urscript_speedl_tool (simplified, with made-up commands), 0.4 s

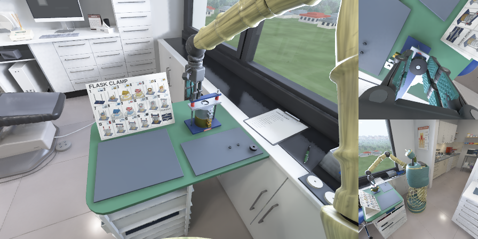R 70 428 701, 0 100 0, -58 0 81, 32. Base. Head -5 40. Camera 654, 0 64 76, 100 0 0

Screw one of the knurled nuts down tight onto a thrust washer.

speedl(in_tool([-0.002, -0.001, 0.000, 0.00, 0.00, -0.02]), a=5)
rq_move(137)
set_base([0.000, 0.000, 0.000])
set_head([0.00, 0.00])
